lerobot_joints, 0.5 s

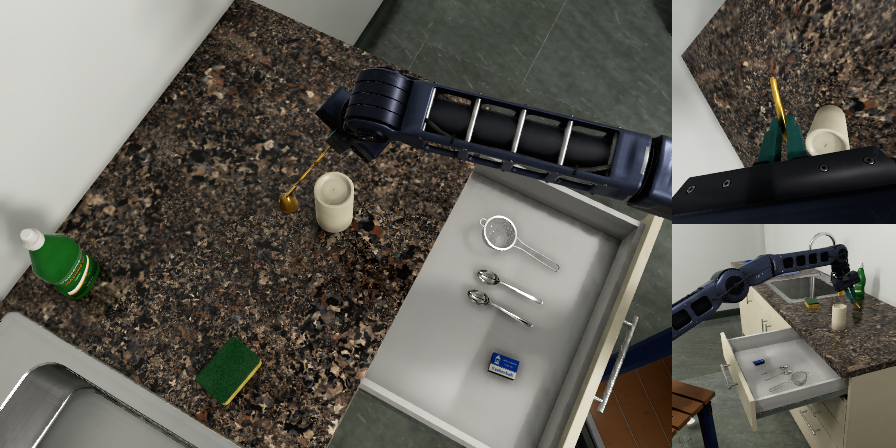R joints -65 65 -18 27 2 70 -65, 711 834 305, 37 15 -92, -75 -53 -39, 9. Camera 197 982 1234, 36 -10 -93, -28 -96 0
{"j1.pos": -64.9, "j2.pos": 64.9, "j3.pos": -17.5, "j4.pos": 26.8, "j5.pos": 1.9, "j6.pos": 70.4, "j7.pos": -64.7, "grip.pos": 8}

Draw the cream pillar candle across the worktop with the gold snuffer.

{"j1.pos": -63.7, "j2.pos": 64.6, "j3.pos": -18.7, "j4.pos": 28.1, "j5.pos": 1.6, "j6.pos": 70.7, "j7.pos": -60.3, "grip.pos": 0}
